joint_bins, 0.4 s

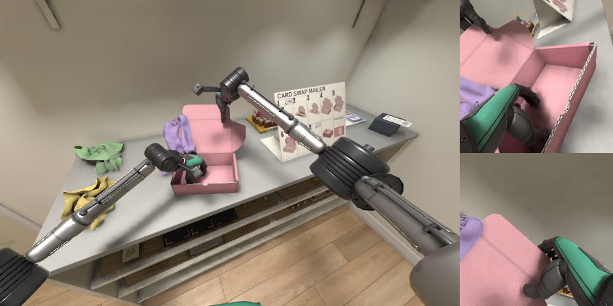R joints 80 11 -55 63 29 -65 37, 735 -37 197, 25 3 -97, 96 10 25, 68, tips 15 6 124, 21 89 126, 4 88 125, -13 89 122, -27 90 109. L joints 47 33 -48 100 40 -67 15, 547 73 17, 1 1 -100, -85 53 -1, 53, tips 15 -12 124, 24 -80 125, 6 -80 125, -9 -40 66, -21 -39 60. Torso joints 231. Base. Head -6 33. Camera 147 -9 490, 75 -8 -66, -10 -99 1

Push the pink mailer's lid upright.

122 147 134 187 127 90 144 178 128 128 128 129 127 128 128 128 128 128 128 128 128 128 128 128 128 128 128 128 128 128 135 128 127 129 128 127 128 128 128 128 128 128 128 128 128 128 128 128 128 128 128 128
